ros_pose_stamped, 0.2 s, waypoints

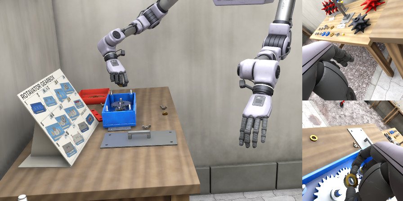R 365 -474 954, 0 0 -100, 47 88 0, 11, tips 15 27 108, 22 63 109, 5 44 67, -12 41 59, -27 39 54. L 595 243 916, 0 0 -100, -100 0 0, 96, tips 15 12 123, 26 -105 124, 5 -106 125, -16 -106 122, -40 -102 103. Base. Camera 1624 567 1369, -79 -54 -29, -55 83 -5
right_pose: {position: {x: 0.3653, y: -0.4738, z: 0.9539}, orientation: {x: -0.241, y: -0.971, z: 0.000, w: 0.002}}
right_gripper: {position: 0.0115}
right_thumb: {thumb_x: 0.0153, thumb_y: 0.0270, thumb_z: 0.1084}
right_index: {index_x: 0.0223, index_y: 0.0626, index_z: 0.1093}
right_middle: {middle_x: 0.0050, middle_y: 0.0444, middle_z: 0.0665}
right_ring: {ring_x: -0.0116, ring_y: 0.0412, ring_z: 0.0588}
right_little: {little_x: -0.0273, little_y: 0.0386, little_z: 0.0539}
left_pose: {position: {x: 0.5953, y: 0.2426, z: 0.9163}, orientation: {x: -0.707, y: 0.707, z: 0.000, w: 0.001}}
left_gripper: {position: 0.0960}
left_thumb: {thumb_x: 0.0150, thumb_y: 0.0120, thumb_z: 0.1231}
left_index: {index_x: 0.0259, index_y: -0.1054, index_z: 0.1244}
left_middle: {middle_x: 0.0050, middle_y: -0.1062, middle_z: 0.1253}
left_ring: {ring_x: -0.0161, ring_y: -0.1063, ring_z: 0.1217}
left_little: {little_x: -0.0397, little_y: -0.1020, little_z: 0.1032}
base: {forward: 0.0000, left: 0.0000, turn_left: 0.000}

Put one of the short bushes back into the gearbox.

right_pose: {position: {x: 0.4054, y: -0.4523, z: 0.9272}, orientation: {x: -0.253, y: -0.968, z: 0.001, w: -0.001}}
right_gripper: {position: 0.0000}
right_thumb: {thumb_x: 0.0159, thumb_y: 0.0304, thumb_z: 0.1075}
right_index: {index_x: 0.0223, index_y: 0.0593, index_z: 0.1079}
right_middle: {middle_x: 0.0050, middle_y: 0.0440, middle_z: 0.0668}
right_ring: {ring_x: -0.0114, ring_y: 0.0411, ring_z: 0.0594}
right_little: {little_x: -0.0271, little_y: 0.0386, little_z: 0.0539}
left_pose: {position: {x: 0.5957, y: 0.2428, z: 0.9165}, orientation: {x: -0.707, y: 0.707, z: 0.000, w: 0.000}}
